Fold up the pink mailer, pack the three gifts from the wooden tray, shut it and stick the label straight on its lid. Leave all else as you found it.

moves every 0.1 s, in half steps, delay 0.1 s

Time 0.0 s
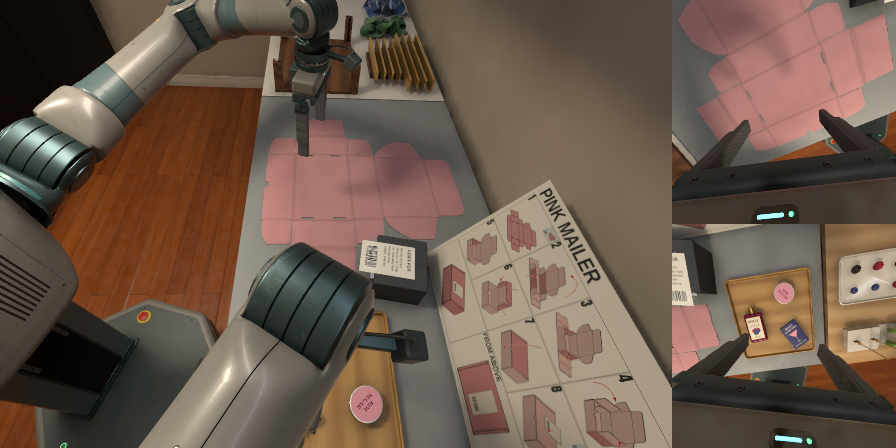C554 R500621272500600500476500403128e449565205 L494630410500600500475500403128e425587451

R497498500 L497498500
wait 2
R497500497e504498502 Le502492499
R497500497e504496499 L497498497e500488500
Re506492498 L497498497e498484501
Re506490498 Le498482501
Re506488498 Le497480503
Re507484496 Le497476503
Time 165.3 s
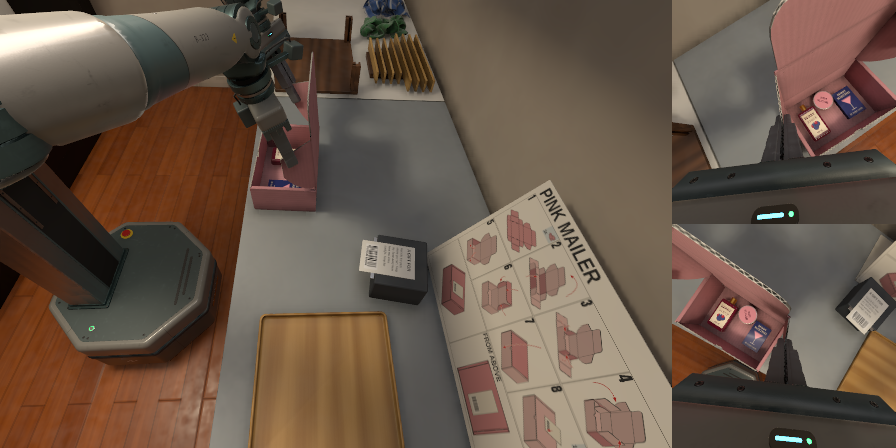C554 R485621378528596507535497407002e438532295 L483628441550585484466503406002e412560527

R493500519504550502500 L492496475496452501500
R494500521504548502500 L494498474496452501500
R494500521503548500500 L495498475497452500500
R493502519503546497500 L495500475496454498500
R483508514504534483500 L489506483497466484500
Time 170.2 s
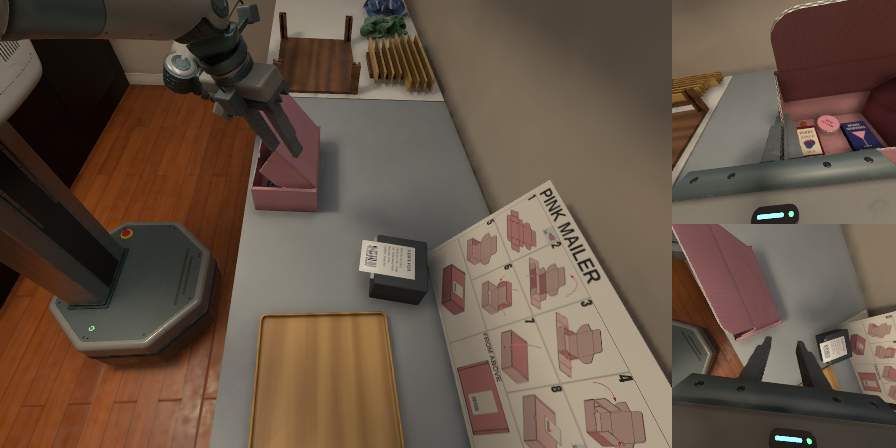C554 R485605372532594512586476455046e430511293 L476639436590543500500500400002e415587517

R509490594477456516500e548504619
R502492605477456516504
R496494608477456516500
R489492608477458516510
R469488609482468513500e523506627
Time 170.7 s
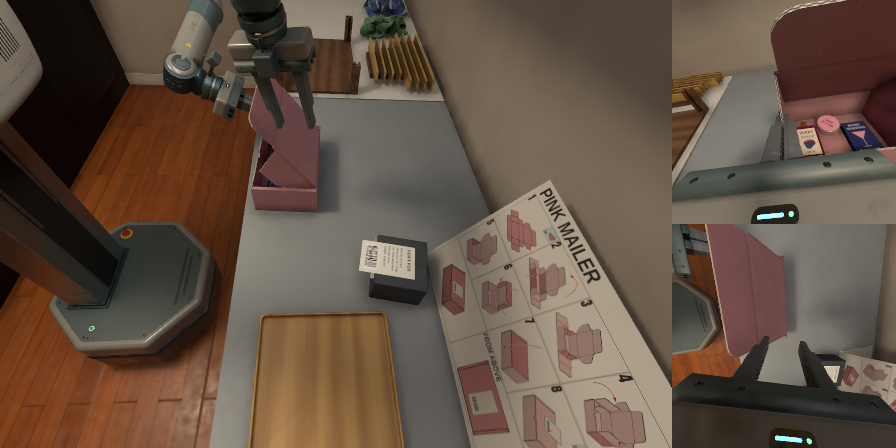C554 R487603388520598505597482484055e437512312 L476639436590543500500500400002e415587517

R444482610490480506505e509490610
R424498590e500486578
R415526561500496500505e501496548
R429554544500500506500
R450570547502500514508
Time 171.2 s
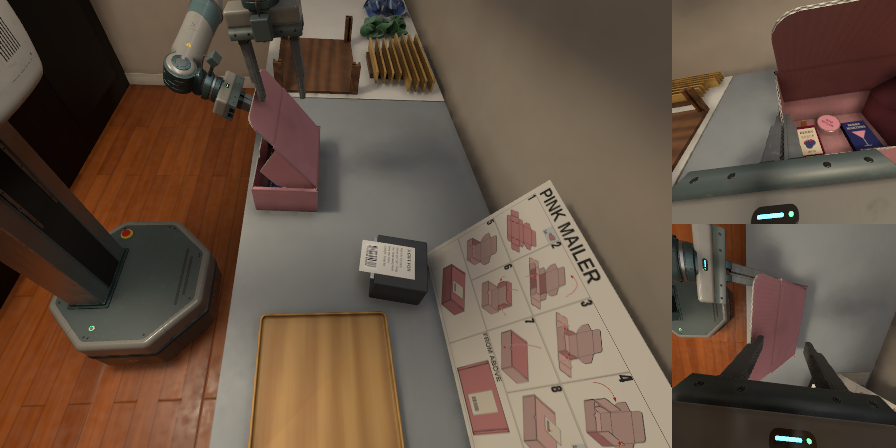C554 R476604408514599499599486499075e439511333 L475639436591542499500499400002e414587518

R473580549501500523500
R493586545503500529500
R512586529502502530500e532602544
R526582515504502530486e529604541
R535572504503502529500
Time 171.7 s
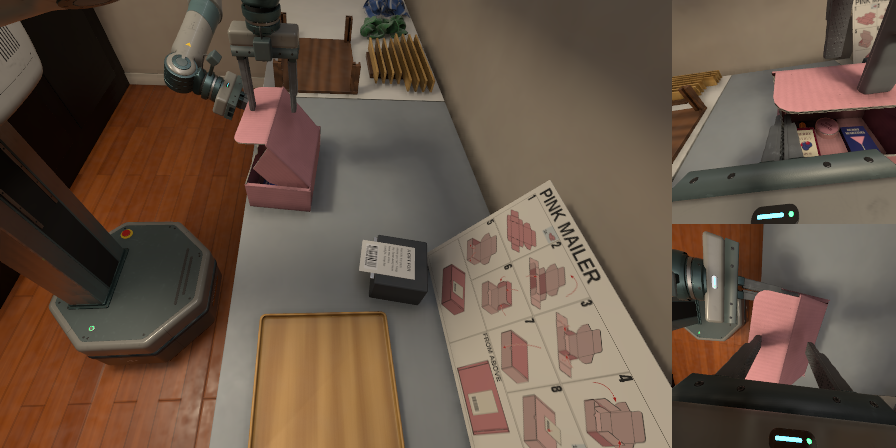C554 R472619416497600499600503500083e445527342 L476639436591542498499497400002e414587519

R538560499502502524500
R529542497501502517500
hold
hold
R506518498
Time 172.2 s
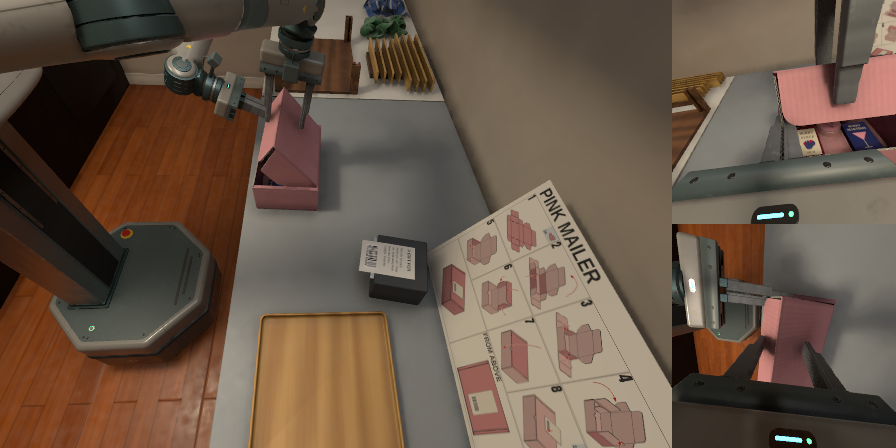C554 R477627417482598499598518500071e447538347 L476639437591542501501499400002e415587517

hold
L495494494
hold
hold
hold
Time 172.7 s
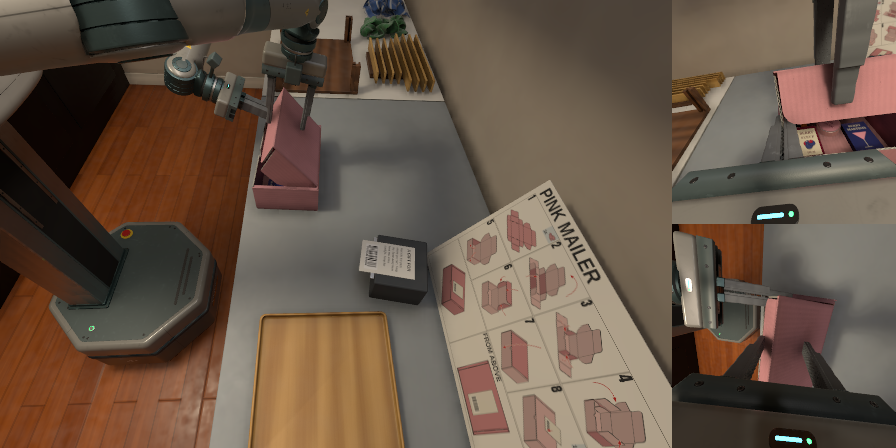C554 R478627417482598499598518499070e447538347 L476639437591541501501499400002e415587517

hold
L499498498500500500500
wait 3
L499498498500500500514
hold
hold
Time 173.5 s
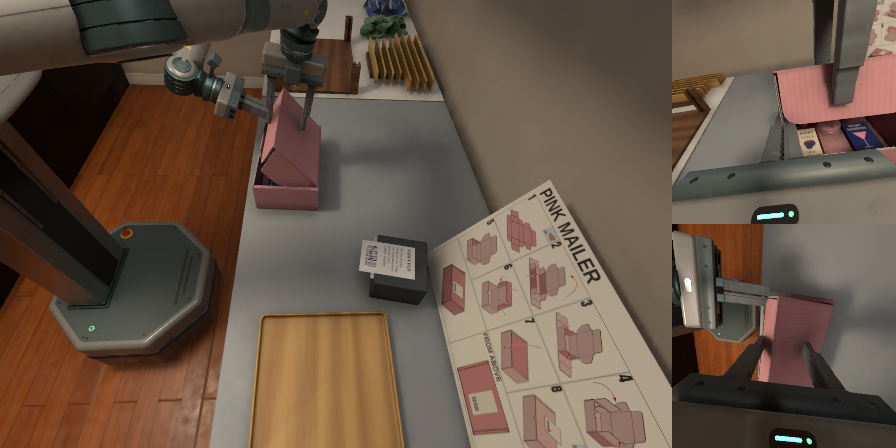C554 R478627417482598499598518499070e447538347 L476639437591541501501500400015e414588517

hold
R497512497500500497500 L493492495500500503500
R494520500501500486500 L466480497501502510500
R488530502501500473503 L435464497500502518500e500470516
R483540501501498460500 L408456499499502530500e503456516
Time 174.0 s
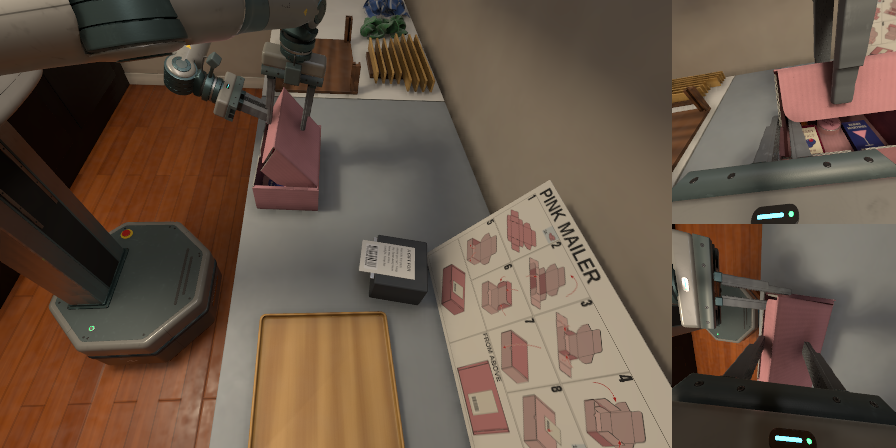C554 R478628417486599499599514499072e446536346 L474638437590544500501500400016e414586518

R480544498500498453500 L400456505499502540500e502442524
R479552497500500450500 L424452537500508544500e472414563
R479556497500500453500 L461450572503516544505e436384604
R485544497501500457497 L500456602506522547500
R486538499502500465500e494488524 L526454609505526546517
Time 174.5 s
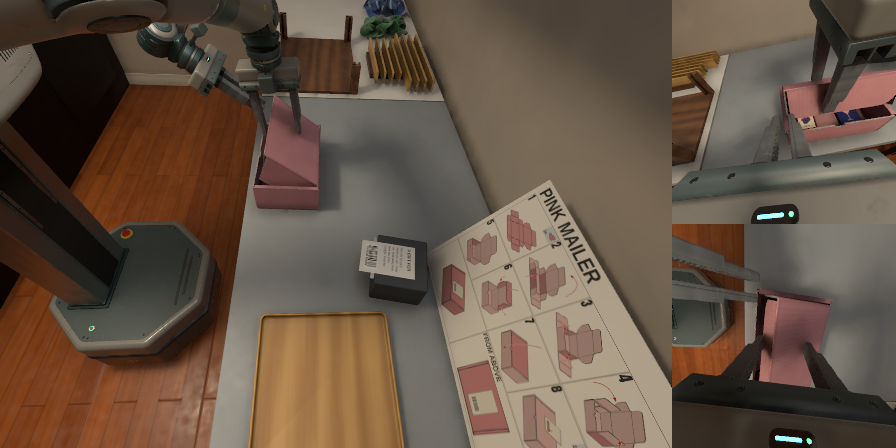C554 R475635418515599499599485500074e445528346 L460631441577564498497501400016e411574526

R483526499502500490500e503512503 L552448603505526546500
R480516498501500520500 L571444594503526544512
R478508495501500541500 L586442587502526543500
R478508495501500551509 L588444580502524540500
R478512495503500550500 L563456557500518528500
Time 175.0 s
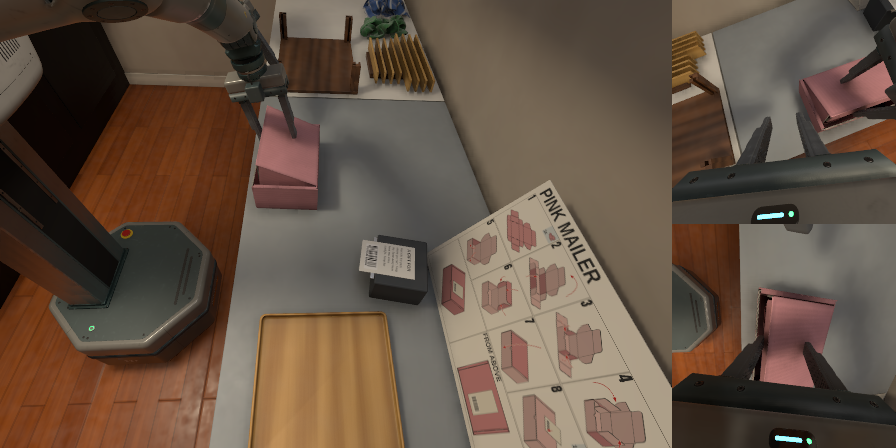C554 R472639418517599499599483500076e445531346 L472622464550586489477501403045e395549543

R482516497502500546505 L534472529
R483520496501500536500
R489524496502500524500
R492524496502500514500
R495522497
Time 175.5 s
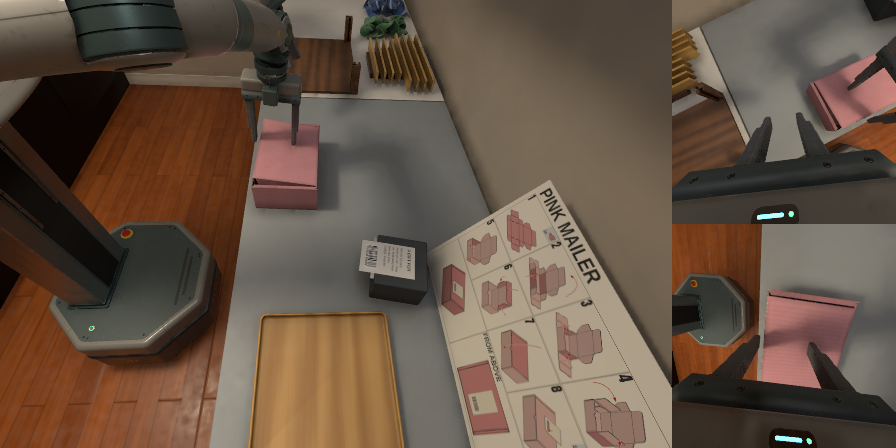C554 R469643418492600500600508500088e447542344 L479617470540590486471498404045e395546542

hold
hold
R495508497
hold
hold
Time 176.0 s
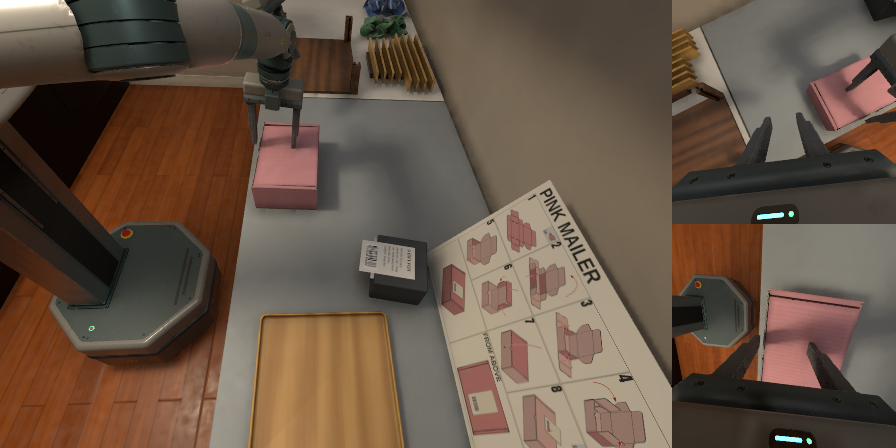C554 R469644418491600500600509500088e448542344 L478617470540590486471498404045e395546542

L499498498
R495500497e500504503
R495462491500500500500e497474497
R499422483499500496494e493444485
R515414456499502480500e488420461
R532434426497504466489
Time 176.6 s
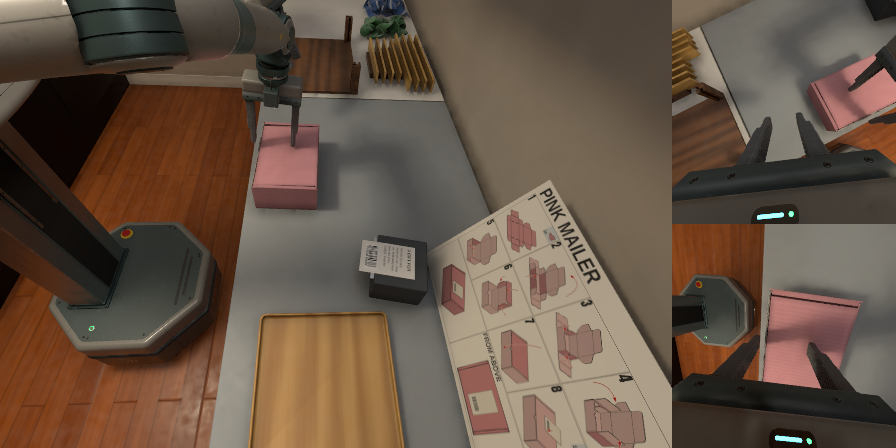C554 R469640417492600500600508500086e447538344 L479618470540590486471498404045e395546542

R547468398497504456500
R559490383496506451493
R563500376497504450500e486466418
R563504376497504450493e490492407
R565504375496504449500e495528395
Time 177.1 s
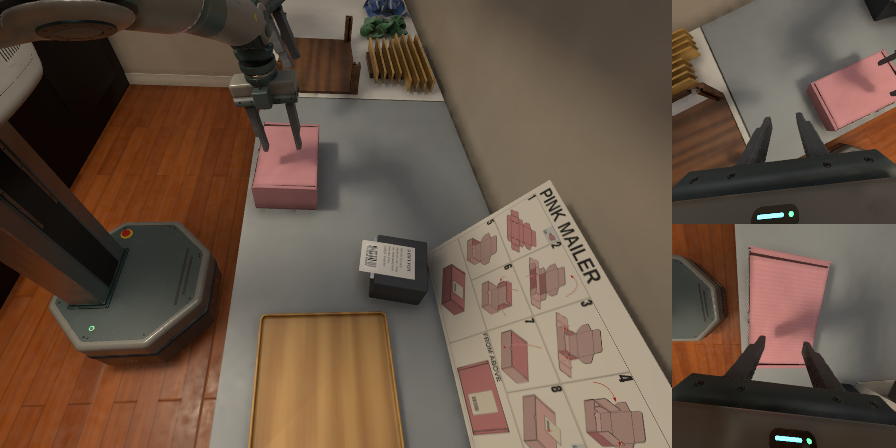C554 R480633396524597497597476497061e443523325 L479617470540590486471498404045e395546542

R563506376496506449494e495544392
R565506375498506447500e493566386
R568504375498506447493e488572390
R565504375498506447500e482588382
R565504375496506446493e477592389
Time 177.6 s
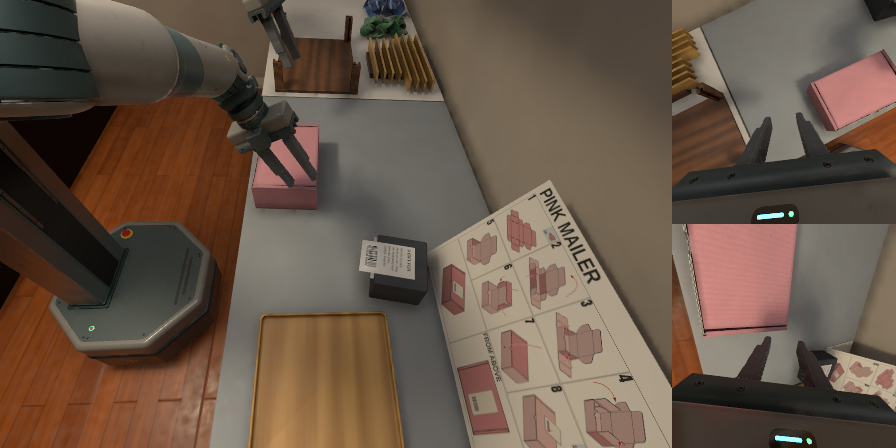C554 R494634372555583494583444494048e442535302 L479617470540590486471498404045e395546542

R565504375496504446500e469606388
R566504374496506446494e465600399
R566504374496506446500e460596406
R563504379496506449500e455600415 Le506500495
R543502412496502461500e463580437
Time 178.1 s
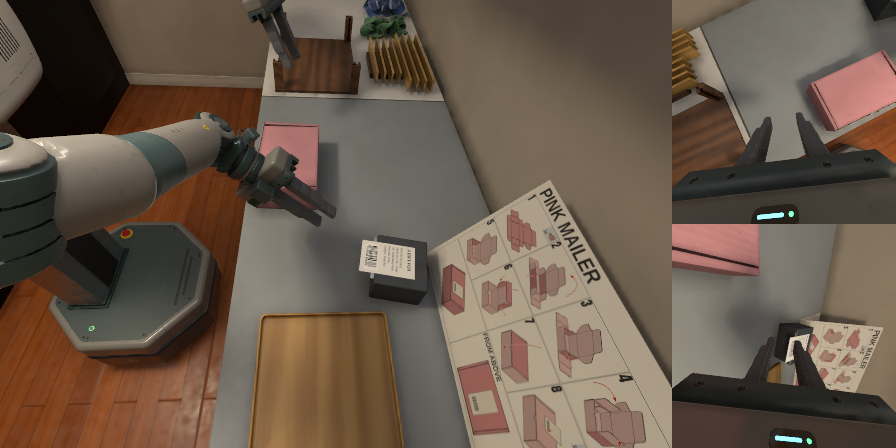C554 R508636347581558490558419493035e435554282 L479617469540590486471498404045e395546542

R523500449e476550462
Re490522485
R502496496499500496500
R499498498
hold
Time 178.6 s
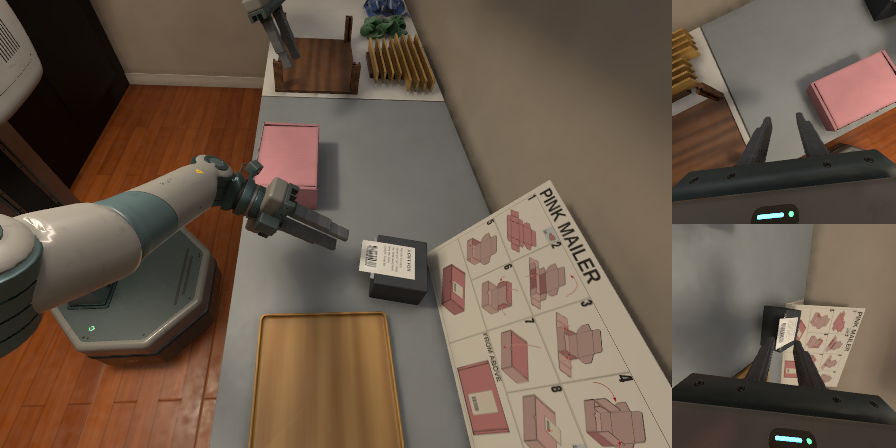C554 R512636339588547489547412493035e431560277 L479617470540590486471498404045e395546542

R500502497500500497500 L499498496500502500497
R512514495498502488500 L501500476504514502500
R523528494496502477500 L504502455509528505500
R532538491495500465500 L507504434514538507500
R535542492495500463497 L509506427515542508495
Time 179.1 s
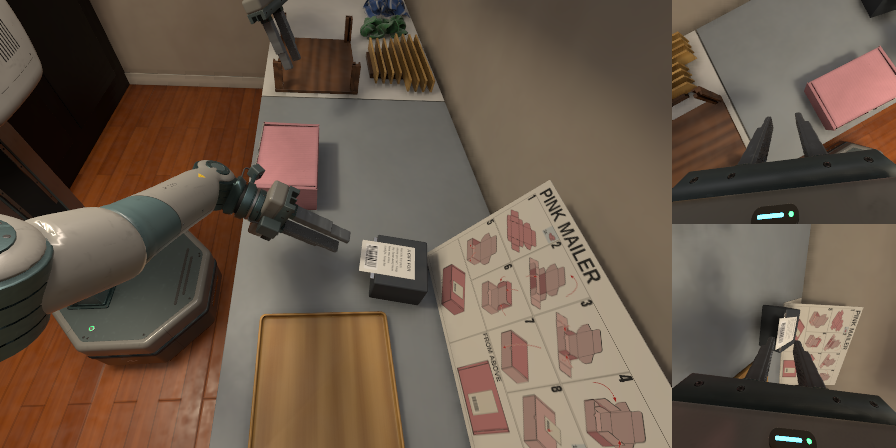C554 R514638338591540487540409494035e432566279 L479618466538591485463500407042e400545539

R536538490495500465500 L509506424515544508500e566484439
R540530492496500470496 L508504425515544508500
R546518493496500477500 L507504424515546508500
R546512493497500484500e510528531 L508504425515544508495
R535504495 L508504425515544508500
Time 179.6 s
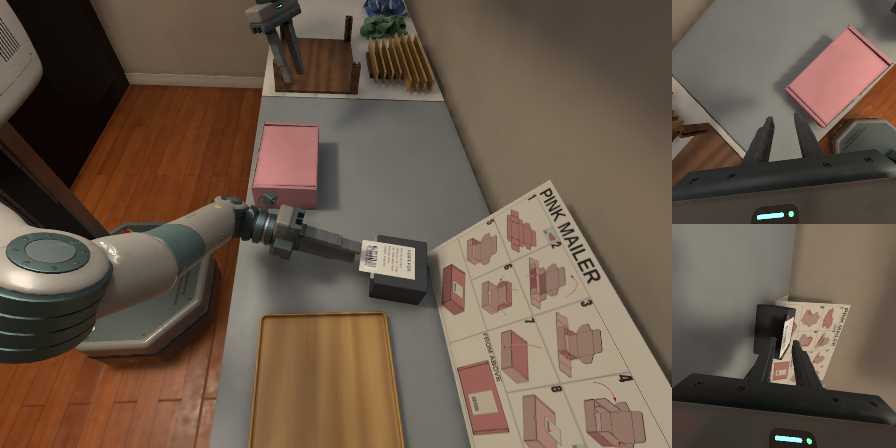C554 R523645337597520486520402497030e434578285 L482619451527595485436506423032e412542526

R519500497499498496470 L508504425515544508500
L507504424515546508500
R499498498 L507504424515546508495
L509506424514544507500
L509506424515544508500
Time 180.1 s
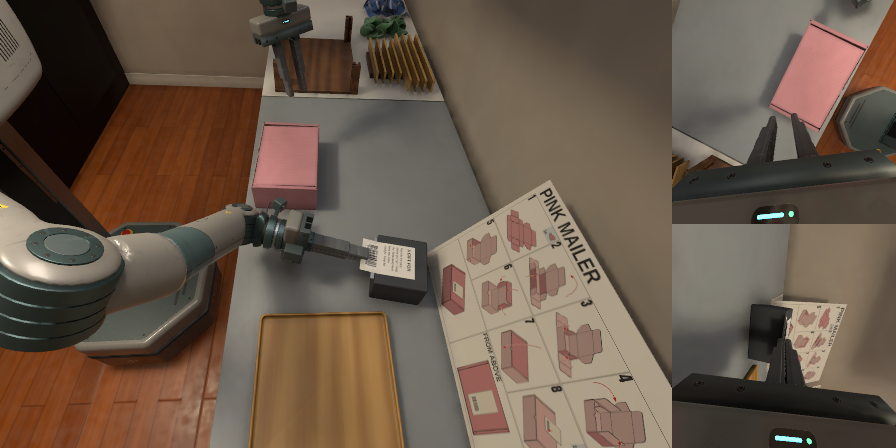C554 R527645336598516487516401498000e434579286 L484620436517598488415508447027e424542511

L511506426515544508500e549498406
L508506425515544508495e547500403
L508506425515544508500e543500402
L508506425514544507500e540502398
L508506425515546508500e536508397
